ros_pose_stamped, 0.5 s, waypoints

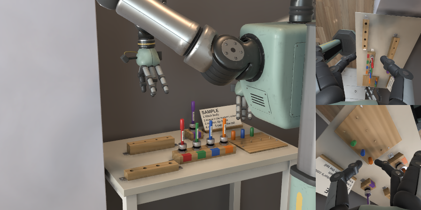R 548 -177 116, -7 4 -100, -82 57 8, 29, tips 0 -24 145, 23 103 129, 0 22 147, -23 103 129. L 449 299 300, -5 1 -100, 100 0 -5, 59, tips 0 39 144, 23 -103 129, 0 -38 147, -23 -102 129. Base. Camera -890 857 647, 88 -39 -27, -41 -91 -2
right_pose: {position: {x: 0.5481, y: -0.1767, z: 0.1155}, orientation: {x: 0.462, y: -0.886, z: -0.033, w: 0.025}}
right_gripper: {position: 0.0289}
right_thumb: {thumb_x: 0.0000, thumb_y: -0.0242, thumb_z: 0.1449}
right_index: {index_x: 0.0230, index_y: 0.1026, index_z: 0.1292}
right_middle: {middle_x: 0.0000, middle_y: 0.0224, middle_z: 0.1468}
right_ring: {ring_x: -0.0230, ring_y: 0.1025, ring_z: 0.1291}
left_pose: {position: {x: 0.4487, y: 0.2995, z: 0.2998}, orientation: {x: -0.706, y: -0.708, z: 0.013, w: 0.019}}
left_gripper: {position: 0.0589}
left_thumb: {thumb_x: 0.0000, thumb_y: 0.0391, thumb_z: 0.1445}
left_index: {index_x: 0.0230, index_y: -0.1027, index_z: 0.1288}
left_middle: {middle_x: 0.0000, middle_y: -0.0375, middle_z: 0.1466}
left_ring: {ring_x: -0.0230, ring_y: -0.1025, ring_z: 0.1292}
base: {forward: 0.0000, left: 0.0000, turn_left: 0.000}

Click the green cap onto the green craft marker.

right_pose: {position: {x: 0.5589, y: -0.2326, z: 0.0871}, orientation: {x: 0.462, y: -0.886, z: -0.032, w: 0.024}}
right_gripper: {position: 0.0288}
right_thumb: {thumb_x: 0.0000, thumb_y: -0.0247, thumb_z: 0.1443}
right_index: {index_x: 0.0230, index_y: 0.1023, index_z: 0.1292}
right_middle: {middle_x: 0.0000, middle_y: 0.0226, middle_z: 0.1469}
right_ring: {ring_x: -0.0230, ring_y: 0.1028, ring_z: 0.1292}
left_pose: {position: {x: 0.4490, y: 0.2990, z: 0.2997}, orientation: {x: -0.706, y: -0.708, z: 0.013, w: 0.019}}
left_gripper: {position: 0.0597}
left_thumb: {thumb_x: 0.0000, thumb_y: 0.0395, thumb_z: 0.1445}
left_index: {index_x: 0.0230, index_y: -0.1027, index_z: 0.1287}
left_middle: {middle_x: 0.0000, middle_y: -0.0384, middle_z: 0.1466}
left_ring: {ring_x: -0.0230, ring_y: -0.1015, ring_z: 0.1297}
